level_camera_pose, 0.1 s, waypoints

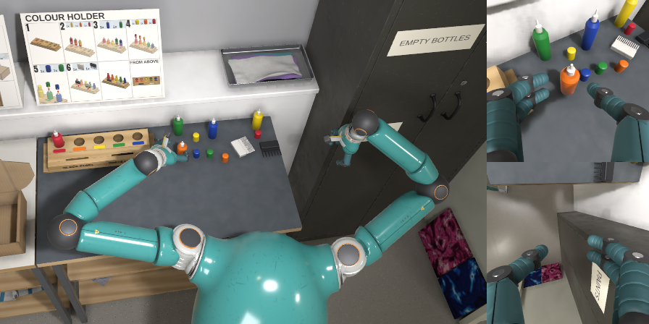R 444 1304 933, -6 97 25, -19 -25 95, 53, tips 0 -36 145, 12 34 147, -12 34 147. L -71 1428 988, 33 65 69, 91 -2 -41, 51, tips 0 35 145, 12 -33 146, -12 -33 147. Base. Camera 1526, 9 83 55, 99 -11 0
R611826483494597525481475595053t500500500i500500500m500500500 L482857497533565569591498459051t500500500i500500500m500500500 B500500500

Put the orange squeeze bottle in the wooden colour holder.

Rt500501500 L483858498532565569591498460050t500499500m500501500
